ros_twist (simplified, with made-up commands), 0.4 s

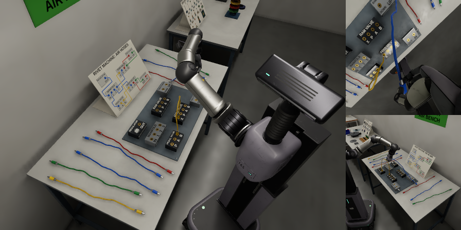R 6 -517 328, 72 52 -46, -57 6 -82, 3, tips 14 28 90, 15 48 92, 6 38 52, -9 37 46. Base. Camera 654 182 1118, -40 -52 -76, -81 58 4

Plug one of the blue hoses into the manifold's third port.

twist: {linear: {x: 0.004, y: 0.000, z: 0.000}, angular: {x: 0.00, y: 0.00, z: 0.00}}
gripper: {position: 0.000}
thumb: {thumb_x: 0.000, thumb_y: 0.000, thumb_z: 0.000}
index: {index_x: 0.000, index_y: 0.000, index_z: 0.000}
middle: {middle_x: 0.000, middle_y: 0.000, middle_z: 0.000}
ring: {ring_x: 0.000, ring_y: 0.000, ring_z: 0.000}
cmd_vel: {linear: {x: 0.119, y: 0.075}, angular: {z: 0.001}}
